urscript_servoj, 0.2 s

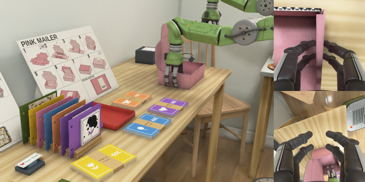R joints 16 13 75 20 133 140 -50, 572 -306 946, 0 13 -99, -95 31 4, 30, tips 19 -23 146, 18 23 147, -18 23 147, -18 -23 147. L joints -10 21 41 30 38 -114 -43, 608 105 801, 0 0 -100, 1 100 0, 13, tips 18 15 146, 18 -15 147, -18 -15 147, -18 14 146. Torso joints 689. Base. Camera 124 1471 1278, 41 -84 -34, -89 -45 2
servoj([0.2802, 0.2221, 1.3099, 0.3433, 2.3274, 2.4520, -0.8687]) # right
rq_move(195) # right
set_thumb([0.019, -0.023, 0.146]) # right
set_index([0.018, 0.023, 0.147]) # right
set_middle([-0.018, 0.023, 0.147]) # right
set_ring([-0.018, -0.023, 0.147]) # right
servoj([-0.1722, 0.3706, 0.7237, 0.5308, 0.6598, -1.9900, -0.7504]) # left
rq_move(228) # left
set_thumb([0.018, 0.015, 0.146]) # left
set_index([0.018, -0.015, 0.147]) # left
set_middle([-0.018, -0.015, 0.147]) # left
set_ring([-0.018, 0.014, 0.146]) # left
set_torso([0.689])
set_base([0.000, 0.000, 0.0000])

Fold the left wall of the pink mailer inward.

servoj([0.2797, 0.2190, 1.3124, 0.3451, 2.3268, 2.4525, -0.8675]) # right
rq_move(194) # right
set_thumb([0.019, -0.023, 0.147]) # right
servoj([-0.1721, 0.3685, 0.7254, 0.5323, 0.6600, -1.9904, -0.7504]) # left
rq_move(170) # left
set_thumb([0.018, 0.027, 0.146]) # left
set_index([0.018, -0.031, 0.146]) # left
set_middle([-0.018, -0.028, 0.147]) # left
set_ring([-0.018, 0.028, 0.146]) # left
set_base([0.000, 0.000, 0.0003])
